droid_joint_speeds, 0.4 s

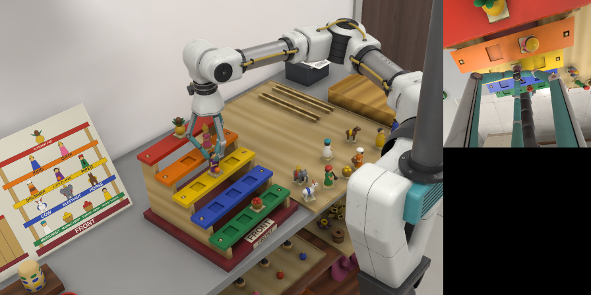R joints 98 27 -87 103 97 -94 -153, 563 -31 216, 1 1 -100, -66 -75 -1, 14, tips 0 -15 199, 12 7 199, -11 7 199. Torso joints 454. Base. Camera -304 687 1028, 62 -54 -57, -70 -71 -9

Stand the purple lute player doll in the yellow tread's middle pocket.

[-0.01, 0.00, 0.00, 0.00, -0.01, 0.00, 0.00, 1.00, 0.000, 0.000, 0.000, 0.000, 0.000, 0.000, 0.000, 0.000, 0.000, 0.000, 0.000, 0.000, 0.000]
